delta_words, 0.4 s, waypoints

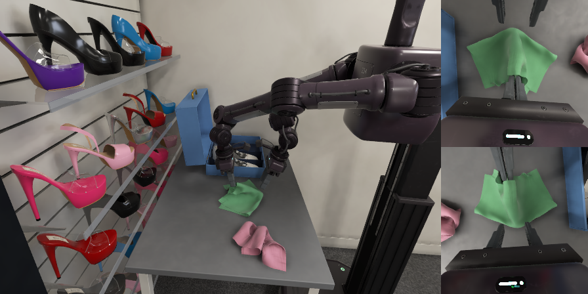R 183 544 856, -35 94 4, 12 0 99, 44. L 61 555 863, 26 97 -2, -10 0 -99, 3. Base. Camera 629, 1 42 91, 100 -2 0

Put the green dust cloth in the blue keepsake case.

R left 57 down 24 tipaway 1 tipleft 4 L right 0 tipaway 0 close 1 B500500500
